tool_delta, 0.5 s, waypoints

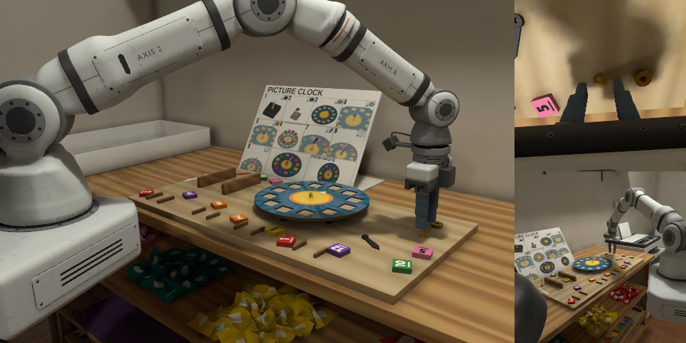R 326 348 856, 1 100 0, 68 -1 73, 32. Base. Camera 1201, -1 27 96, 100 3 0

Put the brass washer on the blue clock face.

R501500523 B500500500
